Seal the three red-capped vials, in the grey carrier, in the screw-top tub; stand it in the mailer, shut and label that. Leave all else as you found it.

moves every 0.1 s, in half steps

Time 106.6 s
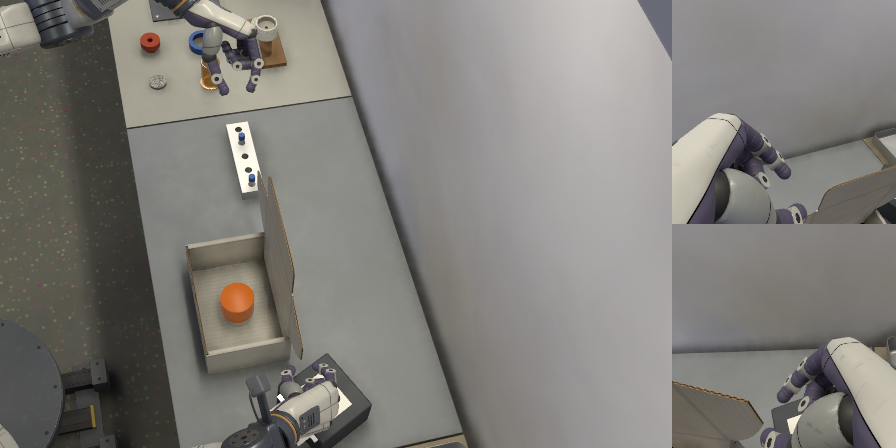C558 R516831386486562577598500518014t515526624i515567625m506544574r490540566l479539559e422827333 L486773480515575436402502480014t515474624i515433625m506456574r490460566l478461560e404798533

L515568551490494498500e471552532
L511592526492494499500
L510606508492494499500
L510612497490494498500
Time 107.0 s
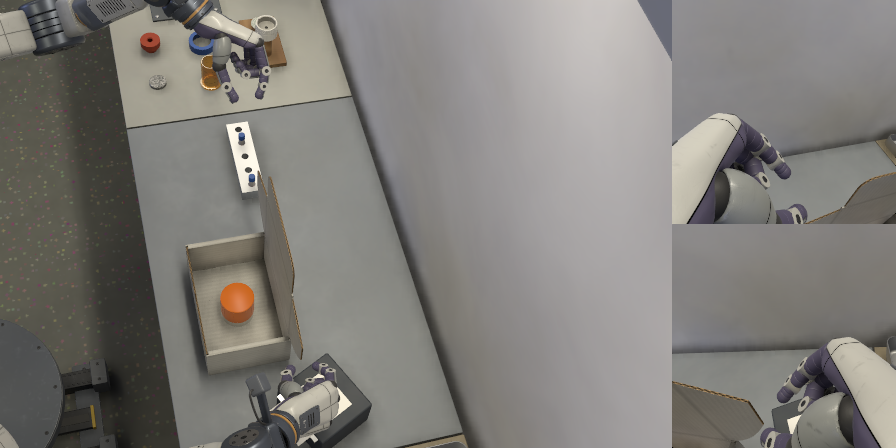C558 R516831386486562577598500518014t515526624i515567625m506544574r490540566l479539559e421827333 L488790487518571432403501475014t515474624i515433625m506456574r490460566l478461560e398811538

L508612495490496498500
L506612496490496498500
L506612496493494497500
L508608497493494497500
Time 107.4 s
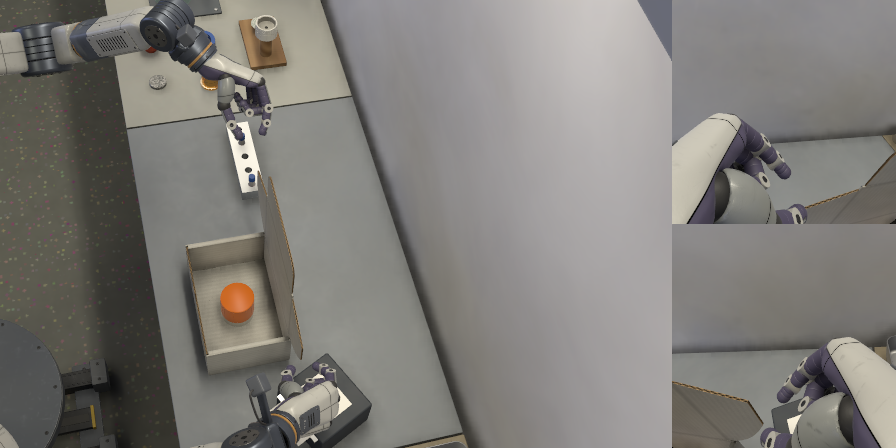C558 R516831386486562577598500518014t515526624i515567625m506544574r490540566l479539559e421827333 L490813486522565428404501472014t515474624i515433625m506456574r490460566l478461560e390828537

L507602494492496499500
L506580496494496500500
L503554497496496499500
L503528499498498499500
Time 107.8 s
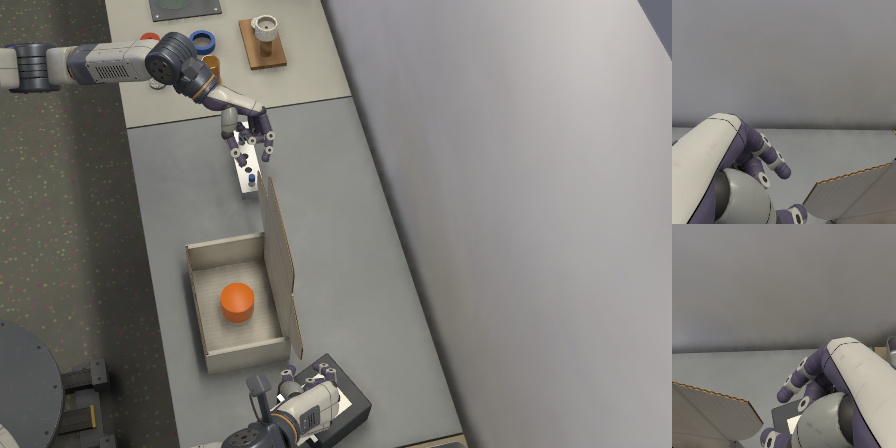C558 R516831386486562577598500518014t515526624i515567625m506544574r490540566l479539559e421827333 L491829485524562426405500469014t515474624i515433625m506456574r490460566l478461560e385837535

L500510500
hold
hold
R499500513 L504500489
R497500525 L509500476
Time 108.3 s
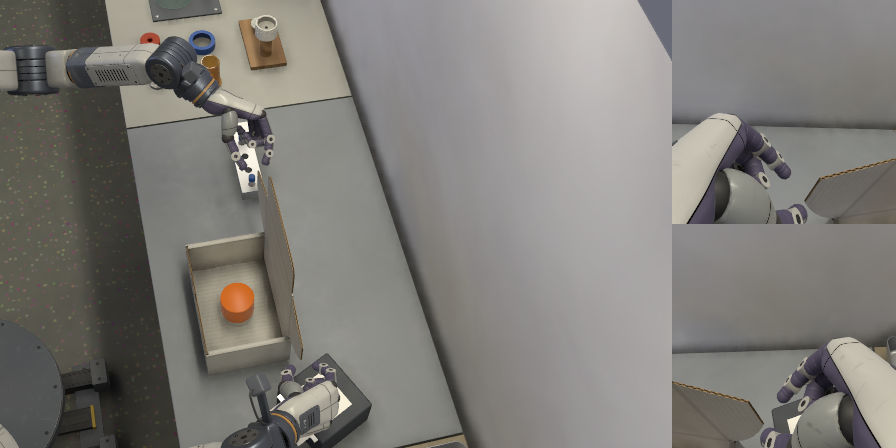C558 R516831387486562577598500518014t515526624i515567625m506544574r490540566l479539559e422827333 L492831484525562425405500469014t515474624i515433625m506456574r490460566l478461560e385838535

R493500534 L513500466
R493500534 L512498464
R492500531 L509498467
R494500528 L506500472
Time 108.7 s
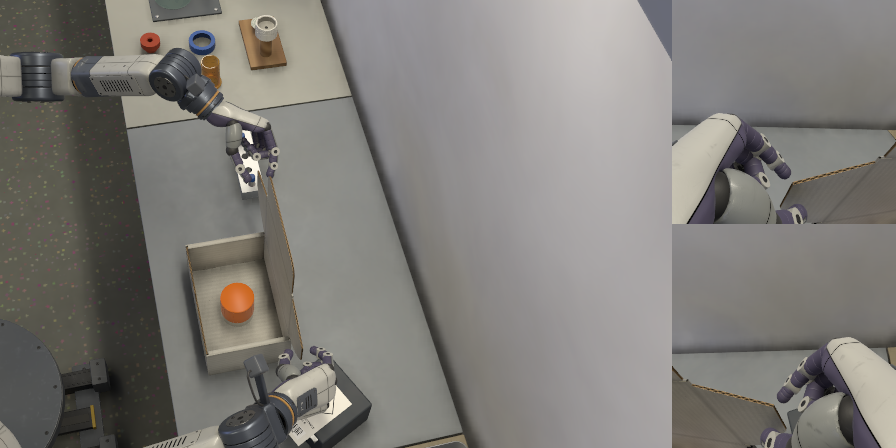C558 R515831393486562577598500518014t515526624i515567625m506544574r490540566l479539559e422828334 L494831477525562425405500469014t515474624i515433625m506456574r490460566l478461560e388838531

R495500518 L505500482
Le501496503
hold
Rt500505500i500496500 Lt500495500i500504500
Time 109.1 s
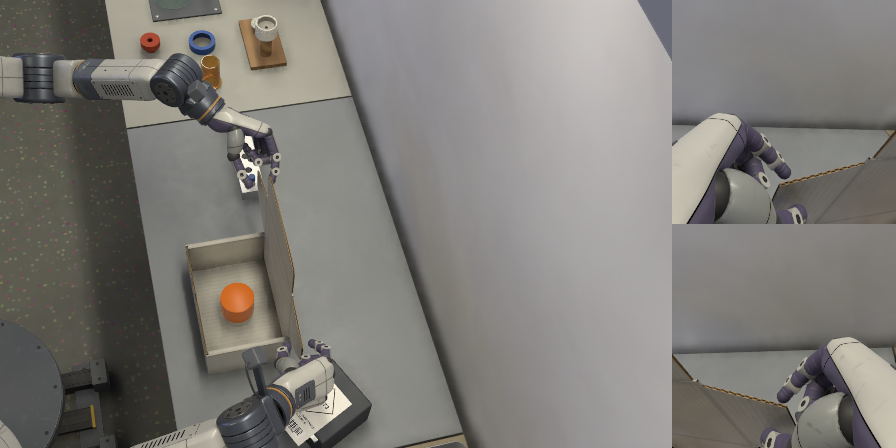C558 R514831395486562577598500518014t515526624i515567625m506544574r490540566l479539559e422829334 L495831475525562425405500469014t515474624i515433625m506456574r490460566l478461560e389837530

hold
Rt500505500 Lt500495500i500505500
Rt500504500i500496500 Lt500496500i500505500
Rt500504500i500496500 Lt500496500i500505500
